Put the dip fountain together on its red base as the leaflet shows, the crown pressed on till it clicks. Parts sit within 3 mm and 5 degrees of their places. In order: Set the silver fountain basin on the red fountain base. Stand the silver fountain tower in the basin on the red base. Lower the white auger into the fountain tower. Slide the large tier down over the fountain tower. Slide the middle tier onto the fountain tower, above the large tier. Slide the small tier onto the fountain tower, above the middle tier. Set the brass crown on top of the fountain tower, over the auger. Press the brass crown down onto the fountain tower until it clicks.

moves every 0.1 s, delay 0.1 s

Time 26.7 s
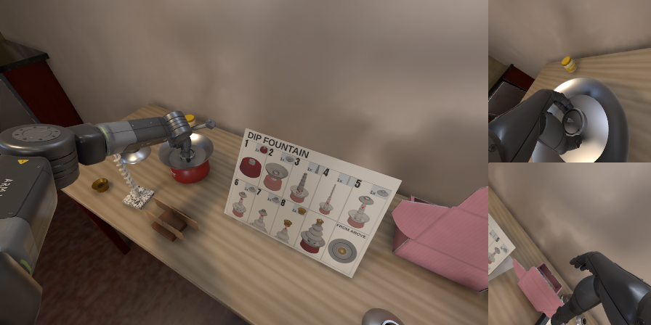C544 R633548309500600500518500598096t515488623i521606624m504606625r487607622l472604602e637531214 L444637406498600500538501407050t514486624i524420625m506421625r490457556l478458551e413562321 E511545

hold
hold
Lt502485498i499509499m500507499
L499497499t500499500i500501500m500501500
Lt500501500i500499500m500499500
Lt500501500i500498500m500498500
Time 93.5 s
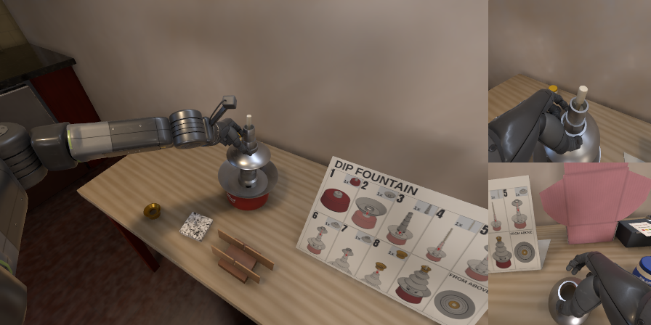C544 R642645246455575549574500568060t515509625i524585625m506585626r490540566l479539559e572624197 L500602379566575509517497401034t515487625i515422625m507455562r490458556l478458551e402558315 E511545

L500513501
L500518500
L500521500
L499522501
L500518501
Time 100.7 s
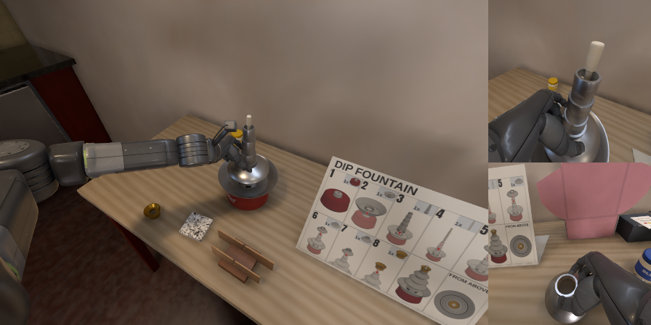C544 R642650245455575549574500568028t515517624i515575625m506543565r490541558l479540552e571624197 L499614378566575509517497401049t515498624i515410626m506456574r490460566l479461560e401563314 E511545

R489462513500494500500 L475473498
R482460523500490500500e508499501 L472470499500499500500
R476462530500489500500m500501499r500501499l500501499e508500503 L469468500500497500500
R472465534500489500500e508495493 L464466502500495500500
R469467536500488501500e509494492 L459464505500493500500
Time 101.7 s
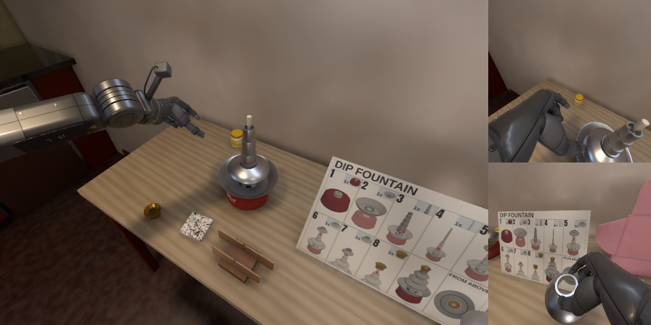C544 R618617271442575532548500588028t515517624i515575625m506545562r490542556l478542551e580622198 L464582381564574519531497405049t515498624i515410626m506456574r490460566l479461560e382549296 E511545

R467473538500488501500e528496514 L454466510500492500500
R467474537500489501500e532491511 L455467509500492500500
R466475537501489500500e532491518 L454467509500493500500
R466475538501489500500 L454467509500493500500
R465476539501489501500 L453467508500492500500
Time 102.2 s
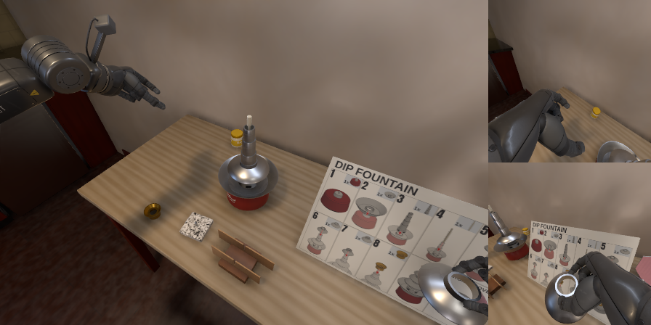C544 R597603291437576518527500596028t515517624i515575625m506545562r490542556l478542551e598619210 L437563385561574528545497411049t515498624i515410626m506456574r490460566l479461560e376545285 E511545

R465476539500489501500 L457470507500493500500
R465476538500489500500 L463475506500494500500
R466476538501489500500e522487551 L475483504500496500500
R465477539501489501500e515488555 L489491502
R465477539501489501500e510486557
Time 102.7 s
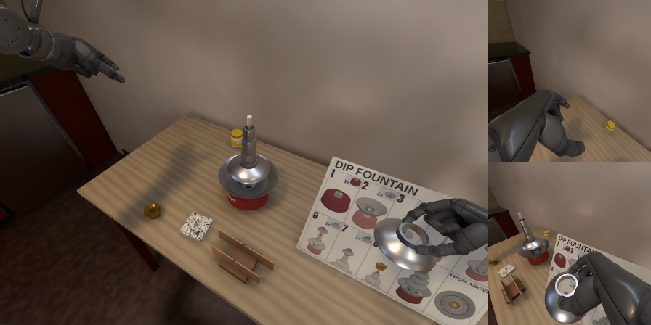C544 R578590310435576504506501600028t515517624i515575625m506545562r490542556l478542551e611612235 L418551388558574534554497416049t515498624i515410626m506456574r490460566l479461560e375544283 E511545

R465478539501489501500e504485558
R464478539501490501500e497484560
R463478538501491500500e490484558 Le500497499
R463478538501494500500e485484556
R463478538501497501500e481484551
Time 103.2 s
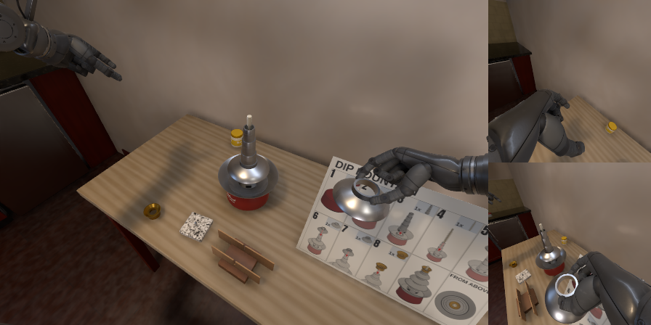C544 R558580328435576492488501599028t515517624i515575625m506545562r490542556l478542551e608604264 L418551388558574534554497416049t515498624i515410626m506456574r490460566l479461560e374543282 E511545

R462479538e477484548 L501499498
R462478537
R463480536
R462481537t502512498r500501499
R461481538
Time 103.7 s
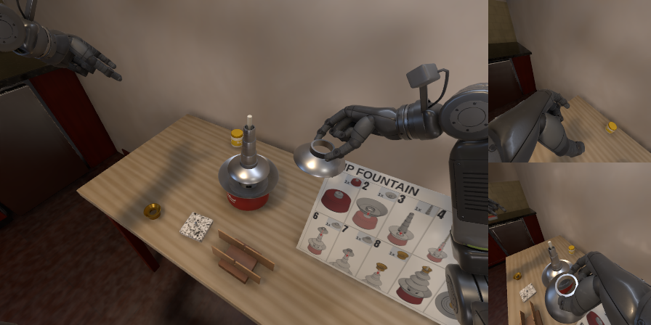C544 R538570347435575490486500599028t515517624i515575625m506545562r490542556l478542551e596594286 L418551387558574534554497416049t515498624i515410626m506456574r490460566l479461560e375543282 E511545

R461482537
R461483537e474473529
R460484537e482465526
R461487537e489459523
R462491537e483463521
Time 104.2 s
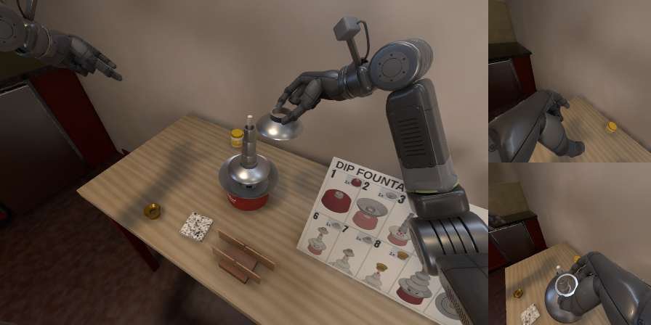C544 R517562366435575490486501599028t516517624i515575625m506545562r490543556l478542551e585578300 L419551387558574534554497416049t515498624i515410626m506456574r490460566l479461560e375543282 E511545

R467498533e476474518
R475507523
R486518513
R495527505
R500532500
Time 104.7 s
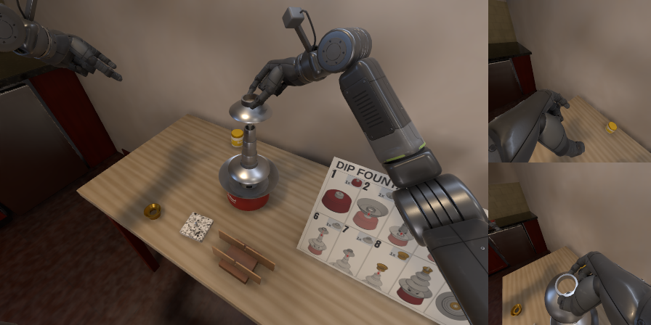C544 R504566378435575491486500599028t516517624i515575625m506545562r490543556l478542551e578574303 L419551387558574534554497416049t515498624i515410626m506456574r490460566l479461560e375543282 E511545

R501532498
R501525499
hold
R500502499
hold
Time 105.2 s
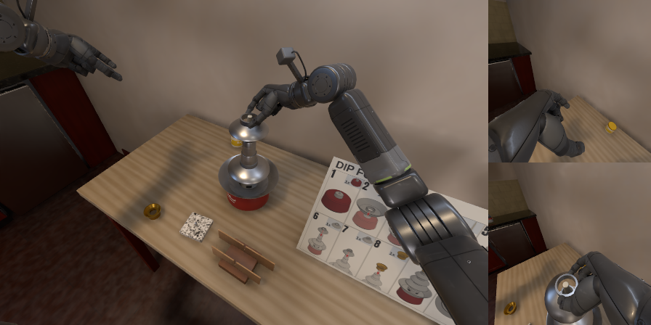C544 R503578379434575491487500599028t516517624i515575625m506545562r490543556l478542551e578581301 L419551387558574534554497416049t515498624i515410626m506456574r490460566l479461560e375543282 E511545

R501499498
hold
hold
R502498498 L502498498
R502498496 L502498497
L502498497
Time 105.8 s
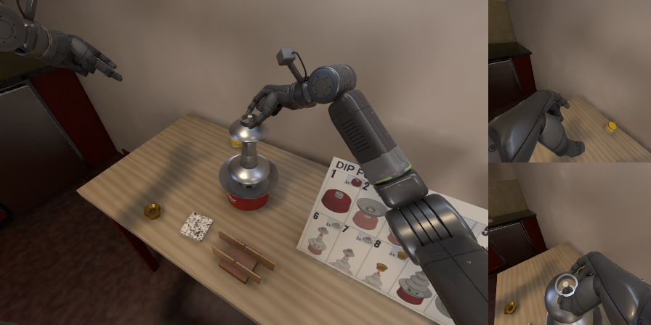C544 R504578379434575491487500599028t516517624i515575625m506545562r490543556l478542551e578581301 L419551387558574534554497416049t515498624i515410626m506456574r490460566l479461560e375543282 E511545

hold
L501498498
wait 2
R502502498
R502507498
R502517498
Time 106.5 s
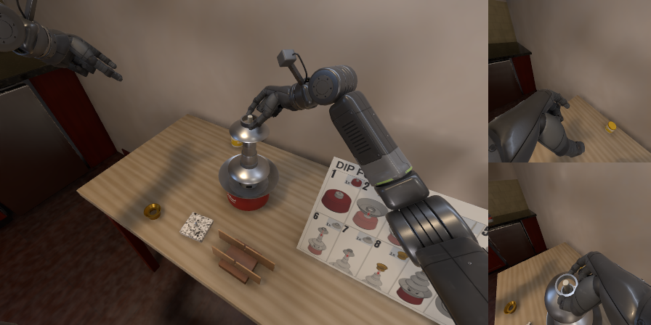C544 R504580378434575491487500599028t516517624i515575625m506545562r490543556l478542551e579582300 L419551387558574534554497416049t515498624i515410626m506456574r490460566l479461560e375543281 E511545

R501524498t500511499i501488498
R501525498
R501519498
R501514499
R501511499
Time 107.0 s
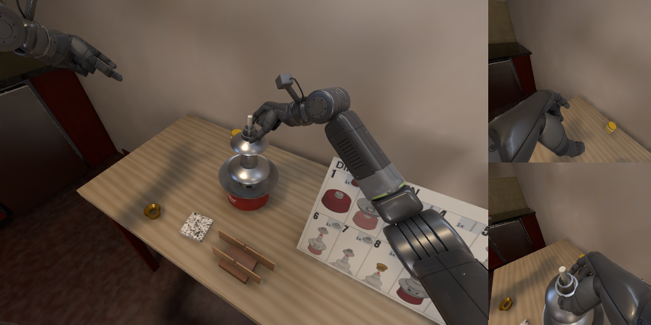C544 R504590378434575491486500599028t515517624i514575625m506545562r490543556l478542551e579587297 L419551387558574534554497416049t515498624i515410626m506456574r490460566l479461560e375543281 E511545

R501512499
R501516498
R501521498
R501522499
R501517499
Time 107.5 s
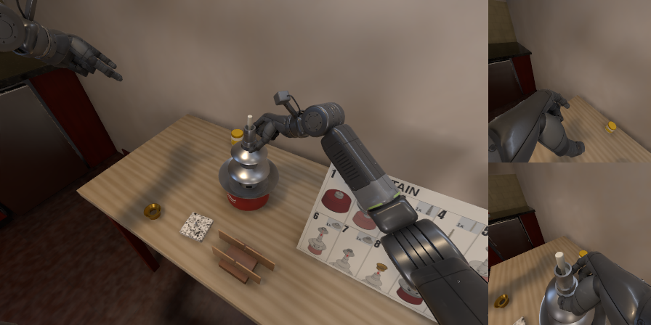C544 R504600378434575491487500599028t515517624i514575625m506545562r490543556l478542551e578593294 L419551387558574534554497416049t515498624i515410626m506456574r490460566l479461560e375543282 E511545

R501511498
R501504499
R501501499
hold
hold
R501499499t500506499i501494499
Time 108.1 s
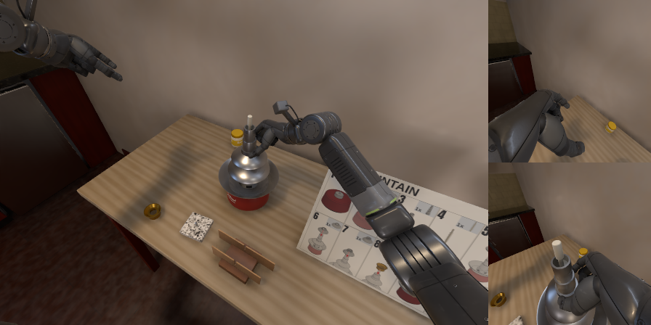C544 R504603378434575491487500599030t515516624i514576625m506545562r490543556l478542551e578594294 L419551387558574534554497416049t515498624i515410626m506456574r490460566l479461560e375543282 E511545

Rt499500500i499500500
R501498499t500499500i500501500
Rt500498500i500502500
Rt500498500i500502500
R501499498500500500500t500497500i500503500
Rt500493500i500508500m500499504r500499504l500499503
Rt500492500i500509500m500498507r500499503
Rm500498508r500498507l501498506
Rm500499507r500499504l500499504
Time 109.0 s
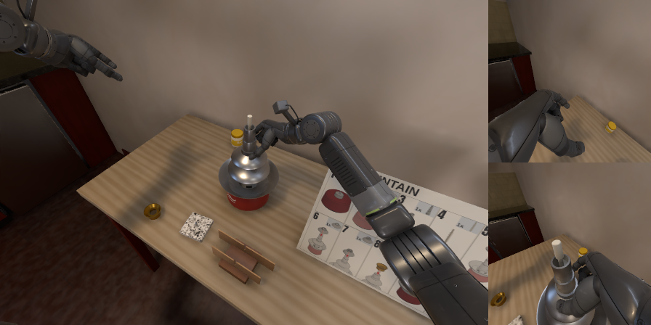C544 R504603378434575491487500599042t515508625i514586625m506543567r490542559l478541553e578594294 L419551387558574534554497416049t515498624i515410626m506456574r490460566l479461560e375543282 E511545

R502496499t500502500i501498500m500500505l500500503
R509489500m500501503r500500502l500500502
R516481501m500501502r500500502
R521475501
R522474500r500500502l501500501
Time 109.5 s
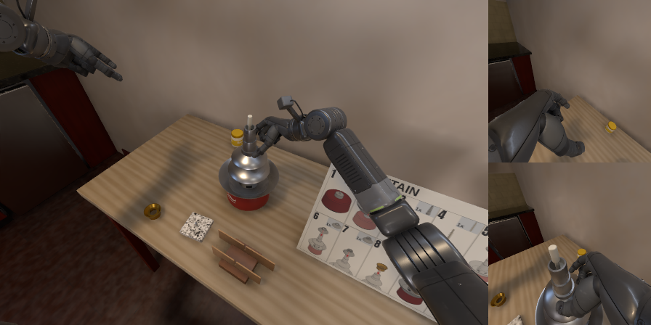C544 R508599378434575491487500599041t515508624i515585625m506544574r490541564l478540558e581591295 L419551387558574534554497416049t515498624i515410626m506456574r490460566l479461560e375543282 E511545

R521477498500502500500
R522479495500504500500l500500501
R524480484500508500500
R529480474500513500500e530503483
R532481467500516500500
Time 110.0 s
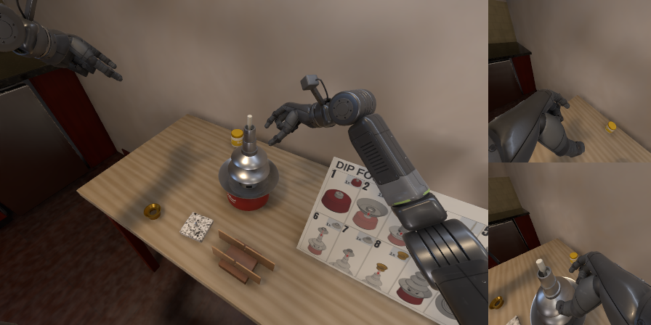C544 R520587375434575497495500600040t515509625i515585625m506544574r490541565l478540559e592590291 L419551387558574534554497416049t515498624i515410626m506456574r490460566l479461560e375543281 E511545

R532482465500516500500
R527485468500514500500
R520488476499510500500
R511493487499505500500
hold
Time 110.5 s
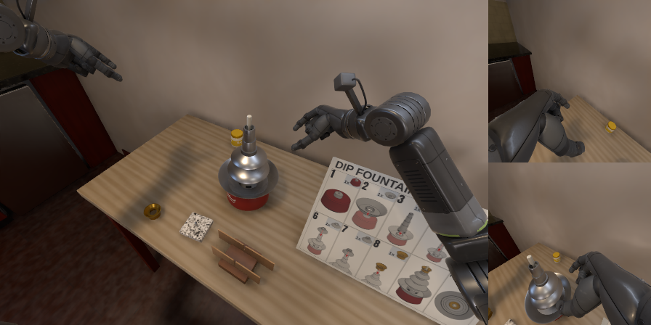C544 R534580362435575513520500598040t515509625i515585625m506544574r490541565l478540559e602592283 L419551387558574534554497416049t515498624i515410626m506456574r490460566l479461560e374543282 E511545

hold
hold
hold
B499499500
B497495500
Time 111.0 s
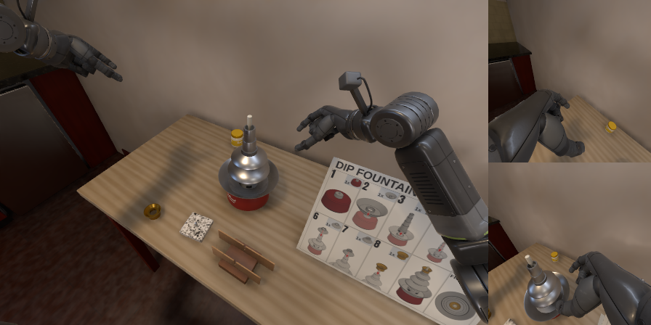C544 R534580361435575513520500598040t515509625i515585625m506544574r490541565l478540559e602592283 L419551387558574534554497416049t515498624i515410626m506456574r490460566l479461560e375543282 E511545

B493489501
B490484501
B486479502
B483474502
B480469502
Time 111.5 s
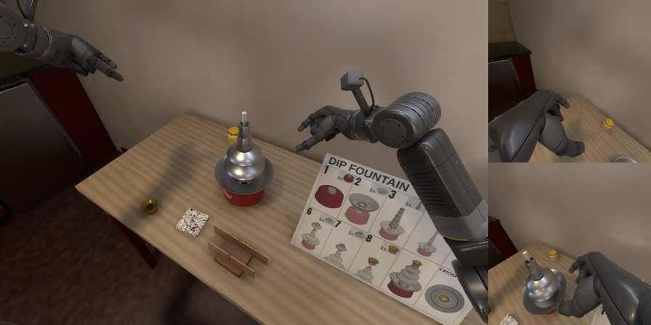C544 R535580361436575513520500598040t515509625i515585625m506544574r490541565l478540559e605592280 L420551386558574534554496416049t515498624i515410626m506456574r490460566l479461560e377543279 E511545

B477465502
B475461503
B473458503
B470454503
B467450503
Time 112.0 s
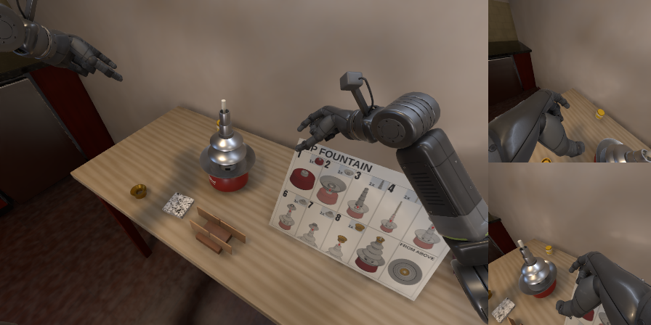C544 R534580361436575513520500598040t515509625i515585625m506544574r490541565l478540559e605592280 L419551387558574534554497416049t515498624i515410626m506456574r490460566l479461560e377543279 E511545

B466448504
B465445504
B464444504
B462441504
B462441504
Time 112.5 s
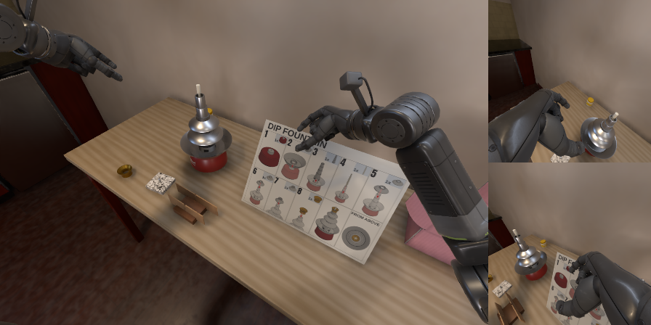C544 R534580361435575513520500598040t515509625i515585625m506544574r490541565l478540559e605592280 L419551387558574534554497416049t515498624i515410626m506456574r490460566l479461560e378543279 E511545

B461440504
B460439504
B460439504
B462441504
B462441504
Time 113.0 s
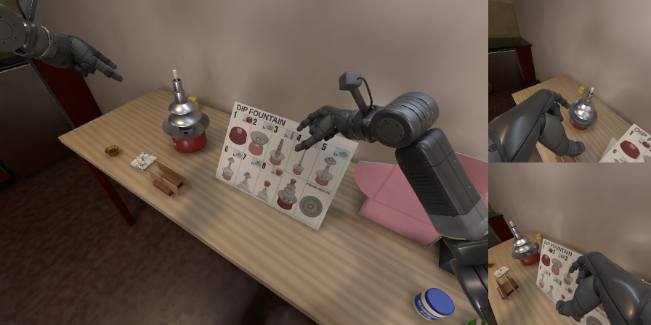C544 R534580362435575513520500598040t515509625i515585625m506544574r490541565l478540559e605592281 L419551387558574534554497416049t515498624i515410626m506456574r490460566l479461560e377543279 E511545

B463443504
B465445504
B467448504
B467450504
B470454503
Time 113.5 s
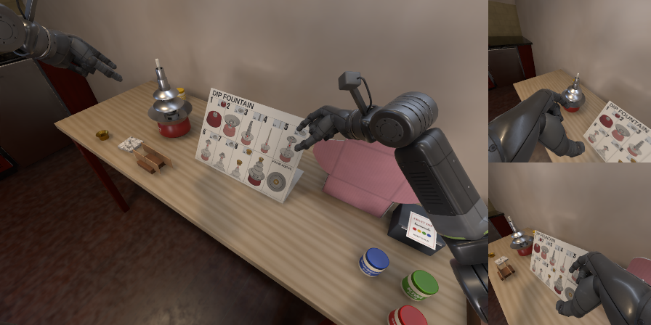C544 R534580362435575513520500598040t515509625i515585625m506544574r490541565l478540559e604591281 L419551387558574534554497416049t515498624i515410626m506456574r490460566l479461560e376543280 E511545

B472457503
B475461503
B478466502
B480470502
B483474502
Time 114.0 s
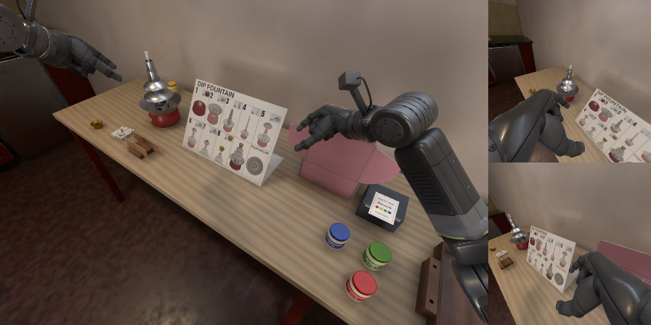C544 R534580362435575513520500598040t515509625i515585625m506544574r490541565l478540559e603592282 L419551387558574534554497416049t515498624i515410626m506456574r490460566l479461560e375543281 E511545

B487479502
B490485501
B493490500
B497495500
B500495501
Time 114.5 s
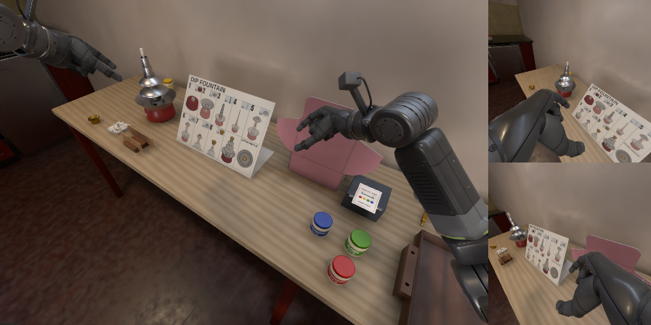C544 R534580362435575513520500598040t515509625i515585625m506544574r490541565l478540559e601592284 L419550387558574534554497416049t515498624i515410626m506456574r490460566l479461560e374543282 E511545

B501488501
B502477502
L508496497500500501500 B504465502
B505455503
B506446504
